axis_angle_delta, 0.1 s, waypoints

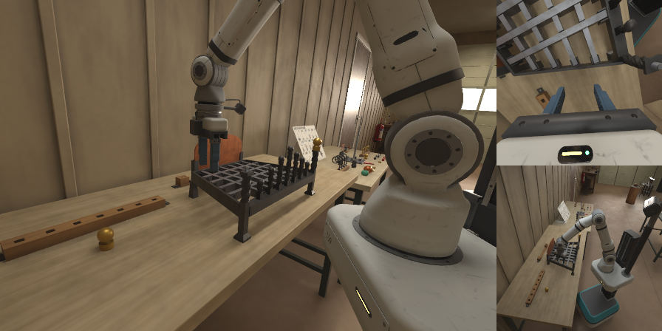R 454 -205 169, -1 0 -100, -60 80 0, 56. Base. Camera 339 382 329, 2 -97 -26, -100 -4 7

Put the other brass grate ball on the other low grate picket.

position: 8.7 7.3 -3.0; rotation: 0.00 0.00 1.00 22.9
base: 0.0 0.0 0.0
